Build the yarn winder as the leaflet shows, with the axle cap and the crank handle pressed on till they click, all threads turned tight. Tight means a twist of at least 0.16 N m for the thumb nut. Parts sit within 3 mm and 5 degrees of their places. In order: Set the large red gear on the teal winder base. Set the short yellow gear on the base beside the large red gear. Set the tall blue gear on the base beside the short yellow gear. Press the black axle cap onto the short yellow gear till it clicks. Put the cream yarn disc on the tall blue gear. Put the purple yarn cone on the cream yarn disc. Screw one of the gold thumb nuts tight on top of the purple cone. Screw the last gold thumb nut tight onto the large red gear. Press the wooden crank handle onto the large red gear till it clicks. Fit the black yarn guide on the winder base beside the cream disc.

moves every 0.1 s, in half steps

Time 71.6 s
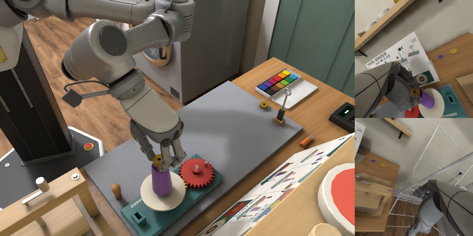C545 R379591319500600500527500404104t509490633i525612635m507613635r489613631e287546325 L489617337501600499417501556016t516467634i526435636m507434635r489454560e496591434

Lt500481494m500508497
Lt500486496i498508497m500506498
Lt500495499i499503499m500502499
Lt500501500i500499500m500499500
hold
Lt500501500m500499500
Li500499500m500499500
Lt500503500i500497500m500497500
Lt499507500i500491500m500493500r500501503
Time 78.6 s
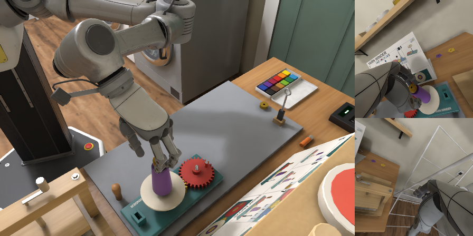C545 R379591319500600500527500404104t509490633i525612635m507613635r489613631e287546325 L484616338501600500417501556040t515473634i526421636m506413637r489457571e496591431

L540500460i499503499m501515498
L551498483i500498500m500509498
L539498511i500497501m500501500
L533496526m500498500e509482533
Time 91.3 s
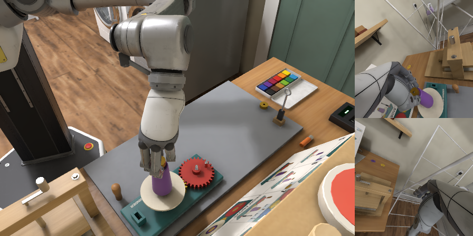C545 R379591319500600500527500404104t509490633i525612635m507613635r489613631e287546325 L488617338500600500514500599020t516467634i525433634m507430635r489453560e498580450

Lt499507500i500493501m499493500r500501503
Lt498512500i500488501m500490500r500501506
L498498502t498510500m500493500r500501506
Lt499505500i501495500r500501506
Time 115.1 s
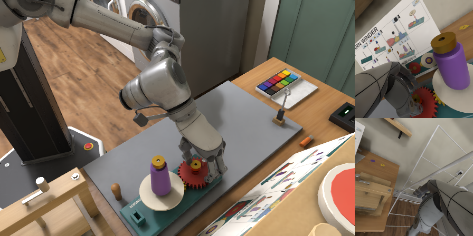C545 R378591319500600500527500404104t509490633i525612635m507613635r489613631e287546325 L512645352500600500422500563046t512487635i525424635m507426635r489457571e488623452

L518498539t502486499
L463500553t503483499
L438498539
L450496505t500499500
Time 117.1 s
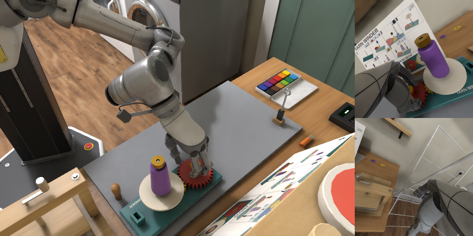C545 R379591319500600500527500404104t509490633i525612635m507613635r489613631e287546325 L503646354501600500422501563037t515474634i526425635m507416637r489457571e487625455

L556498461i500500501m500512497
L546498496i500497500m500503499
L536498523m500499501
L544498531m500497501
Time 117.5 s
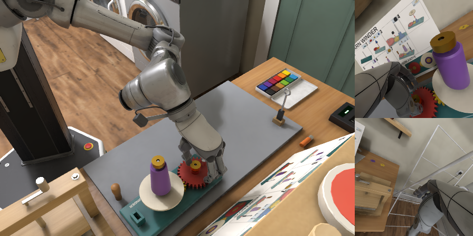C545 R378591319500600500527500404104t509490633i525612635m507613635r489613631e287546325 L512646352500600500422500563046t512487635i526424635m507426635r489457571e488623452

L520498539t502486499
L466500552t503483499e497500551
L438498539e496504536
L450496505t500499500
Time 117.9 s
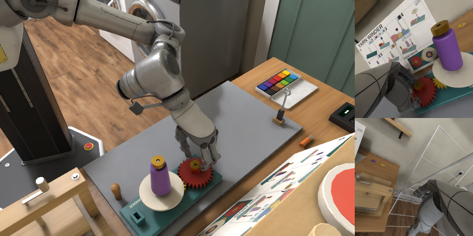C545 R379591319500600500527500404104t509490633i525612635m507613635r489613631e287546325 L508646360501600500422501563032t515471634i526420636m507424635r489457571e488622461

L459498481t499503500i500504500
L456500478t499504500i500510499
L479500483i499510499m501506499
L527500490m501513498
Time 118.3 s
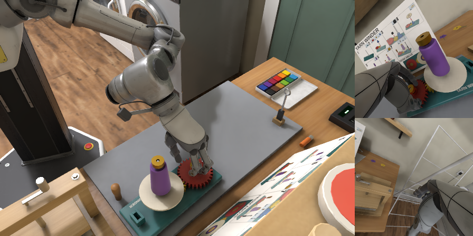C545 R379591319500600500527500404104t509490633i525612635m507613635r489613631e287546325 L503646355501600500422501563037t515474634i525426635m507416637r489457571e487624456

L544500498i500499500m500515497
L526498502m500510498
L506498501m500501500
Lm500497501
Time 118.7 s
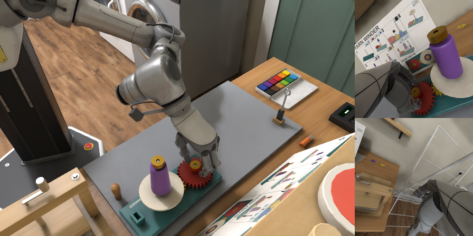C545 R379591319500600500527500404104t509490633i525612635m507613635r489613631e287546325 L508646355500600500422500563032t515474634i526424635m507428635r489457571e488623456

Lm500495501
hold
L499496496
L500494471
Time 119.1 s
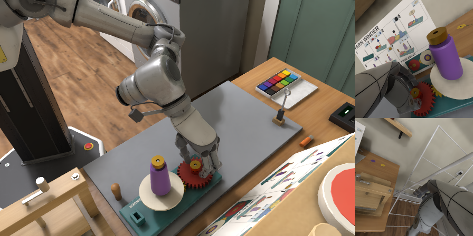C545 R379591319500600500527500404104t509490633i525612635m507613635r489613631e287546325 L508646354500600500422500563034t515474634i526424635m507424635r489457571e488623456

L503492458
L513492480
L524494514498500500500t501495500
L537496529t501492500
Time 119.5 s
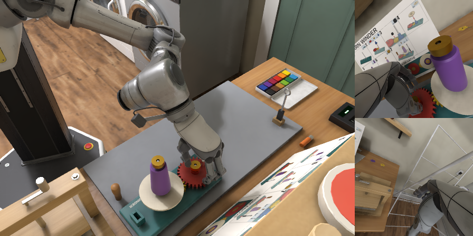C545 R378591319500600500527500404104t509490633i525612635m507613635r489613631e287546325 L511645351500600500422500563046t513486635i526424635m507424635r489457571e488622451

L538496533t502487499
L494498546t503482498
L445498551500502500500t503483498
L439496525t501495499
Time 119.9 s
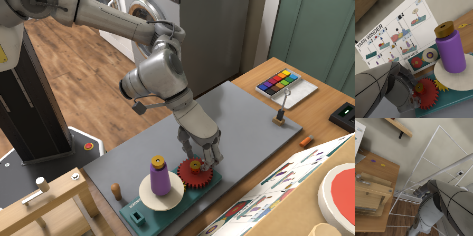C545 R379591319500600500527500404104t509490633i525612635m507613635r489613631e287546325 L508645359500600499422501563031t515469633i526420636m507424635r489457571e488622460

L456496494t500503500
L458498478t499506501i500508499
L463498473i499511499
L503498458i499510499m501510498
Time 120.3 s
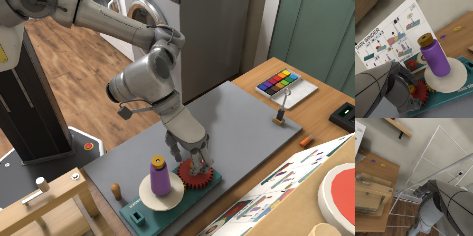C545 R379591319500600500527500404104t509490633i525612635m507613635r489613631e287546325 L503645355500600500422501563039t515474634i526424635m506413637r489457571e487624456

L544498451i500502500m501514497
L552496479i500498500e508482481
L541498511m501500500
L540498530m500498501
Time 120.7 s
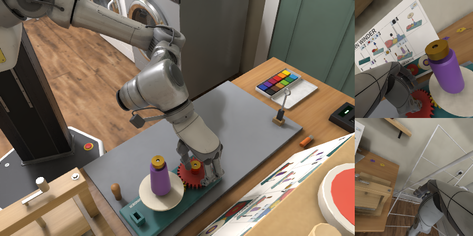C545 R378591319500600500527500404104t509490633i525612635m507613635r489613631e286546325 L509645349499600499423500563038t514479635i525425635m507426635r489457571e488622451

L543498536
L505500532t501494499
L466498525t501494499
L464498514
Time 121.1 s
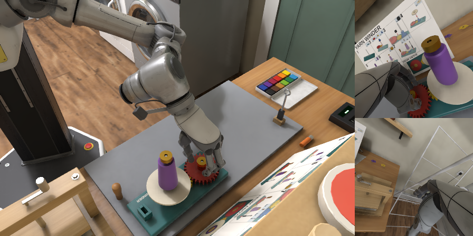C545 R379591320500600500527500404104t509490633i525612635m507613635r489613631e287546325 L510645355500600499422500563033t515474634i525425635m507424635r489457571e488622456

Lt500499500
Lt500501500
Lt500502500
hold
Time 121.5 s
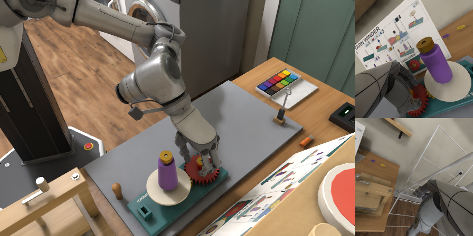C545 R379591319500600500527500404104t509490633i525612635m507613635r489613631e287546325 L508645355500600500423500563033t515474634i525425635m507424635r489457571e488622456

hold
hold
L498500502m500501500
L498502500t500497501i500503501m500505500
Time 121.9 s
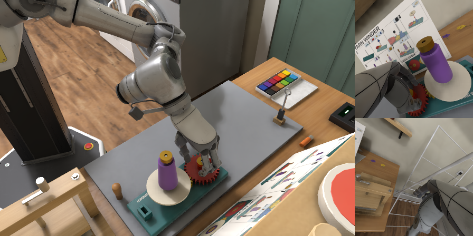C545 R379591319500600500527500404104t509490633i525612635m507613635r489613631e287546325 L508646355500600500423500563034t514474634i525425635m507425635r489457571e488622456

Lt501496501i500504501
L498498502t501496500i500505500m500505500
Lt501494500i500507500m500501500
Lt501495500i500507500
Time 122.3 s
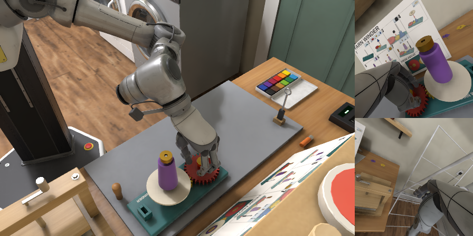C545 R379591319500600500527500404104t509490633i525612635m507613635r489613631e287546325 L508646355500600500423500563023t515469634i525431636m507428636r489457571e488622456

Li500506500m500500499
Lt501495500i500507499
Lt501495500i500507500
Lt501495500i500506500
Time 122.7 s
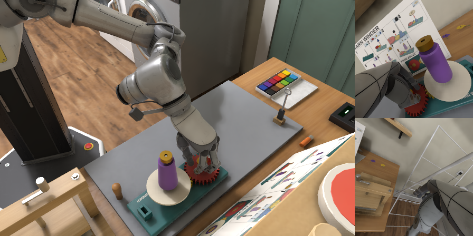C545 R379591319500600500527500404104t509490633i525612635m507613635r489613631e287546325 L508646355500600500423500563013t516463634i526440636m507427635r489457571e488622456

Lt501495500i500506500
L498496502500502500500t501495500i500505499
L498496502500516500500t501495500
L498498502500530500500t501496500
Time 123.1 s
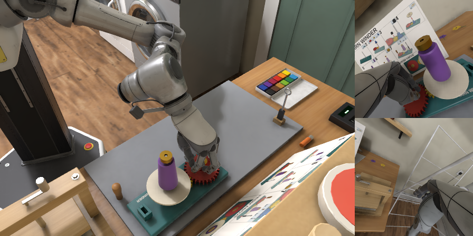C545 R379591319500600500527500404104t509490633i525612635m507613635r489613631e287546325 L508646355500600500426500567005t517458635i526445635m507427635r489457571e488622457

L498498502500536500500t500498499i500501500m500502500
L498496502500538500500t501488495i498507498m500507498r500500499
L498496502498538500500t500497500i500501500m500502500r500500501
L498496502498538500500m500504501
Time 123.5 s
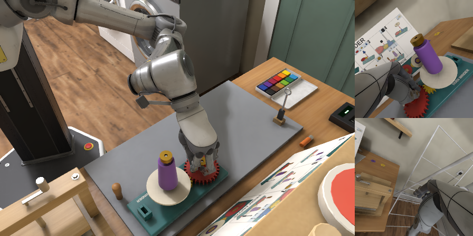C545 R379591319500600500527500404104t509490633i525612635m507613635r489613631e287546325 L508646354500600500450500587001t518455634i526445636m507432635r489457571e490618462

L498498502500538500500m500503501r500500501
L497498503500538500500m500505500
L497496503500538500500m500506500
L498496502500538500500m500505500
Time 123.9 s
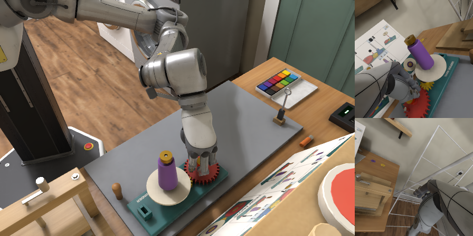C545 R379591319500600500527500404104t509490633i525612635m507613635r489613631e287546325 L508646355501600500477500597000t518455635i526444636m507438635r489457572e491613465

L500496502498538500500m500505500
L500496502498538502500m500505500
L500496502500536502500m500505500
L500496502500538500500t501493497i498504498m500502498r500500499
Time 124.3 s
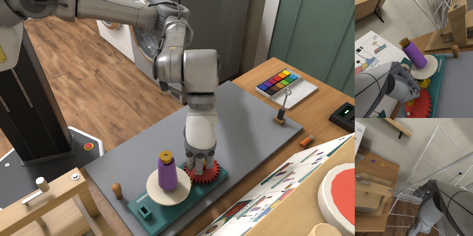C545 R379591319500600500527500404104t509490633i525612635m507613635r489613631e287546325 L508646355500600500505500600000t518455635i526444636m507443636r489457572e492609465

L500498502500538500500t503478491i496512495m499507495r500500497
L502498502500538500500t503477490m499508495
L502496500500538500500t504467483i495517492m499513493r500500497
L502496502502536500500t504468484i495520492r500500497
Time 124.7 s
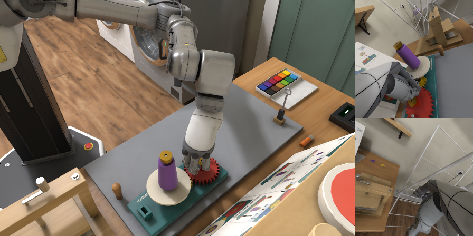C545 R379591319500600500527500404104t509490633i525612635m507613635r489613631e287546325 L508646355500600499530501595000t519450633i528444636m508446633r489456568e493607462

L502498502502522500500t504470484r500500497
Lt503472485i491515493m497510494r500500497
Lt503470484i493520491m497511494r500499497
Lt503473487i493518492m497510495r500499497
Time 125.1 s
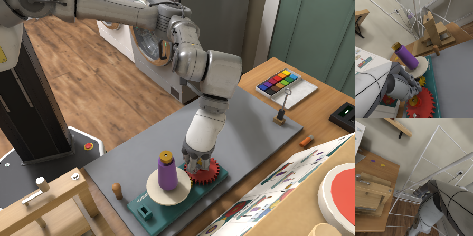C545 R379591319500600500527500404104t509490633i525612635m507613635r489613631e287546325 L508646355500600500540500592000t519448633i529446636m509446633r489456564e494607459

Lt502482492i493510496m497506497r500499497
Lt501488495i495510496m497504499r500499497
L498496502t501488495
L498486502t501488495r500499498
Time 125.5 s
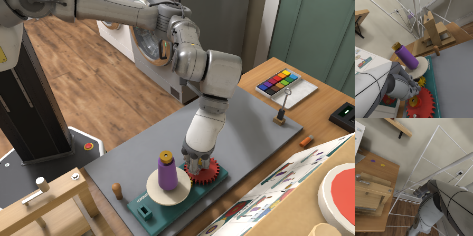C545 R379591319500600500527500404104t509490633i525612635m507613635r489613631e287546325 L508646355500600500539500592000t519449634i527444636m506446634r489455561e494607459

L498476502t501483493i495513495m500505497r500499499
L499474504t502480491i495515494m500507496
L497480503t499504500i499501499m501496501r500500502
L498490502m500495502r500502505
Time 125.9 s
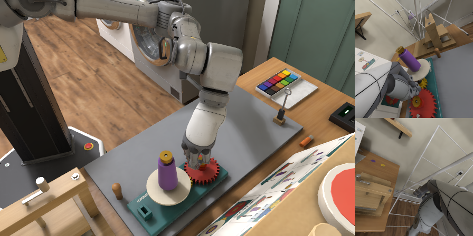C545 R379591319500600500527500404104t509490633i525612635m507613635r489613631e287546325 L508641355500600500539500592000t518451634i527445636m507446633r489454561e494605459

Lt499504501r500502507
Lt502478490i496512494m499508496r500501505
L498496502t504470485i495515493m499513493r500499500
Lt502481492i497509496m500507497r500499497
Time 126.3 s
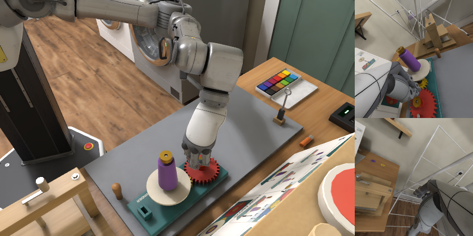C545 R379591319500600500527500404104t509490633i525612635m507613635r489613631e287546325 L508641355500600500539500592000t518451634i526446636m507448632r489455566e494605459

Lt502492497i498504498m500500501
Lt501495497i499504498m499498501r500499497
L501496504500490500500t500500499i499500499m499496501r500500499
L506494508500474500500t498512500i500491500m500487501r500501504
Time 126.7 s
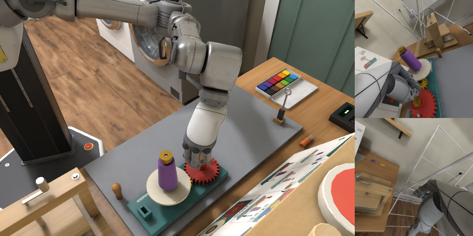C545 R379591319500600500527500404104t509490633i525612635m507613635r489613631e287546325 L508641355500600500537500593000t518451633i527444636m506446634r489454563e494604460

L511494513500464500500t496523501i500481500m500484501r500503507
L511494513498462498500t496524501i500481501m500481502r500502507
L510496510498462498500i499487500m500488501r500501505
L506498508500462500500t499506500
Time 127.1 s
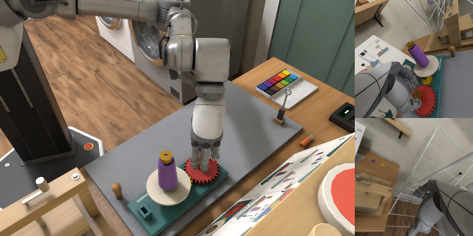C545 R379591319500600500527500404104t509490633i525612635m507613635r489613631e287546325 L511641358500600500506500600036t514475634i526423636m506424636r489457571e494603466

L503498505500462500500
L500498502498462500500
L496498501498462500500
L496498501500462498500t500499501i500501500
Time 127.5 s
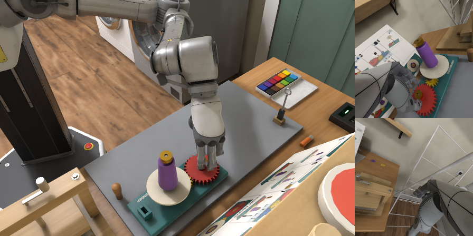C545 R379591319500600500527500404104t509490633i525612635m507613635r489613631e287546325 L512641358500600500478500597037t514476634i526423636m506423636r489457572e493605469

L498498502500462498500
L498498502500462500500t500499500
L498498502500462500500
L496498501500462498500
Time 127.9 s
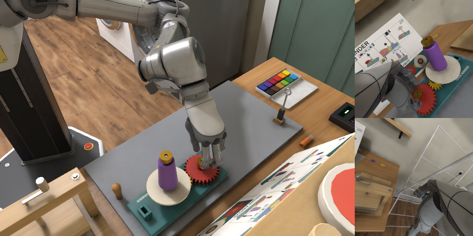C545 R379591319500600500527500404104t509490633i525612635m507613635r489613631e287546325 L512641358500600500454500589035t514475634i526424636m506423636r489457572e493608468

L496502499500462498500
L496510499500464500500
L498516502500464500500
L498518502500462500500
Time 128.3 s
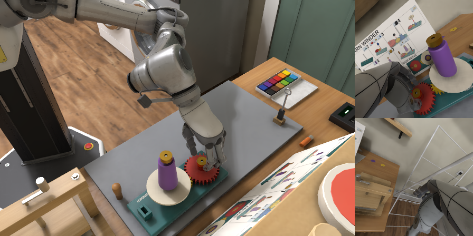C545 R379591319500600500527500404104t509490633i525612635m507613635r489613631e287546325 L512644358500600500428500570035t514475634i526424636m506423636r489457572e491613464

L498512502500474498500
L498502502500490498500
hold
L498498502
L498498502500500500500i500503500m500501500
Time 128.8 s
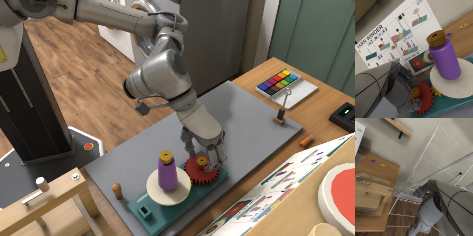C545 R379591319500600500527500404104t509490633i525612635m507613635r489613631e287546325 L512645358500600500423500564035t514475634i526424636m506423636r489457572e491615461

L500500502500490500500t501496500i500506499m500505499
L500504502500478500500i500507499m500506499
L500504502500480500500t501496500i500506500m500505500
L498500500500490500500t501496500i499504500m500504500
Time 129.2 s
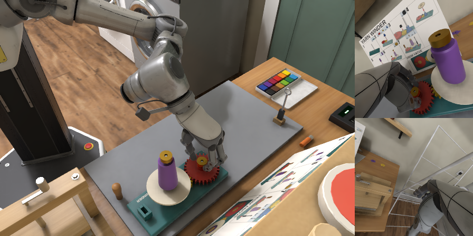C545 R379591319500600500527500404104t509490633i525612635m507613635r489613631e287546325 L512646358500600500416500555025t515471634i526431635m506429635r489457572e490617459

L498498502i499504500m500504500
Lt501496500m500505500
Lt501496500i500501500m501500500
Lt500499500i500502500m500501500
Lt501487496i499508497m500507497r500499498
Lt502475491i498515495m499514494r500500497
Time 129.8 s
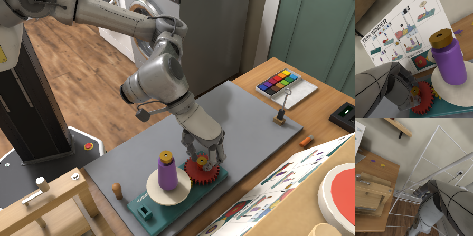C545 R379591319500600500527500404104t509490633i525612635m507613635r489613631e287546325 L512646358500600500416500554018t516467634i526433635m507432635r489456571e490617459

Lt503468487i497518493m499517492r500500497
Lt503469488r500500497
L498498502500512500500t503469487i497518494r500500497
L498498502500526500500t503469487r500500497
L498498502500536500500t503469487r500500497
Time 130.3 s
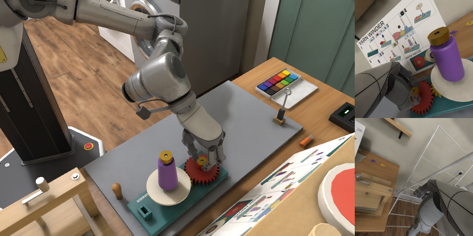C545 R379591319500600500527500404104t509490633i525612635m507613635r489613631e287546325 L512646358500600500419500559016t516466634i526433636m506434635r489457567e490616461

L498498502500538500500t503470487i496519493r500499497
L496498501500538500500t503470487r500499497
L496496499500538500500t503471488r500499497
L496496499500538500500t503471488
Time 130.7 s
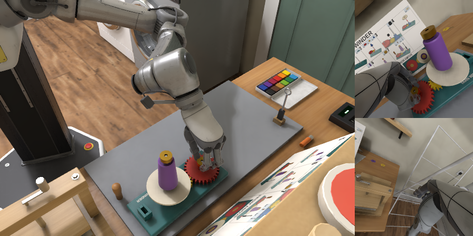C545 R379591319500600500527500404104t509490633i525612635m507613635r489613631e287546325 L512646358500600501438500579014t516464633i526433636m505434634r489456563e491612466

L496496501498538500500t502471488m501514494r500499498
L496496501498540500500t502471488r500498499
L496496501500540502500t502471488
L494496501500540502500t502471488
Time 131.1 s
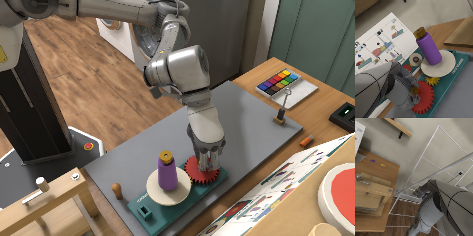C545 R379591319500600500527500404104t509490633i525612635m507613635r489613631e287546325 L512646358500600500466500594014t516465633i526433636m506435634r489454560e492608469

L494496501500540500500t502471488
L494498501500540500500t502471487i497519492
L494498501500540500500t502471487
L492496500500540502500t502470487m500512494
